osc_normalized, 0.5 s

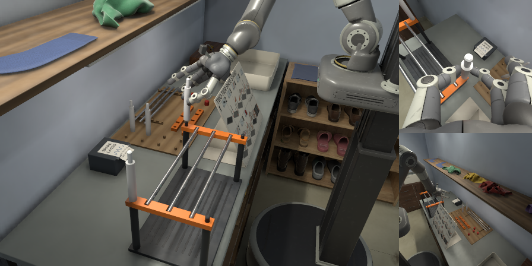R 569 305 310, 52 50 -69, 71 -71 2, 17, tips 0 -21 176, 30 94 177, 0 19 178, -30 103 173. Base. Camera 262 1267 820, 22 -81 -54, -95 -30 5

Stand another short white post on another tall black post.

[0.000, -0.006, -0.095, -0.007, -0.006, -0.012, 0.97, 0.000, 0.000, 0.000, 0.000, 0.000, 0.000, 0.000, 0.000, 0.000, 0.000, 0.000, 0.000, 0.000, 0.000, 0.000]
